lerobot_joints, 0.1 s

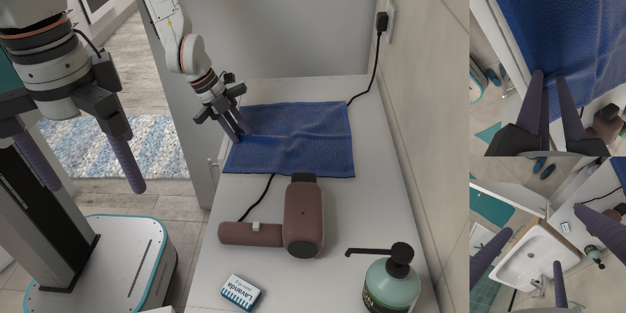R joints 152 51 38 98 -22 -107 64, 565 -347 286, 0 0 -100, 0 100 0, 116. L joints 128 8 33 104 -74 -39 4, 647 54 20, 39 -1 -92, 92 -1 39, 28. Torso joints 706. Camera 818 -637 563, -21 73 -65, 98 16 -13
{"right_j1.pos": 151.9, "right_j2.pos": 50.7, "right_j3.pos": 37.9, "right_j4.pos": 97.7, "right_j5.pos": -21.8, "right_j6.pos": -107.2, "right_j7.pos": 63.5, "right_grip.pos": 100, "left_j1.pos": 128.1, "left_j2.pos": 7.5, "left_j3.pos": 32.9, "left_j4.pos": 103.8, "left_j5.pos": -73.8, "left_j6.pos": -38.6, "left_j7.pos": 4.4, "left_grip.pos": 24, "t1.pos": 705.9}

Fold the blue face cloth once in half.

{"right_j1.pos": 151.8, "right_j2.pos": 50.7, "right_j3.pos": 37.9, "right_j4.pos": 97.6, "right_j5.pos": -21.8, "right_j6.pos": -107.2, "right_j7.pos": 63.5, "right_grip.pos": 100, "left_j1.pos": 127.9, "left_j2.pos": 7.3, "left_j3.pos": 32.8, "left_j4.pos": 103.8, "left_j5.pos": -73.9, "left_j6.pos": -38.5, "left_j7.pos": 4.5, "left_grip.pos": 16, "t1.pos": 705.7}
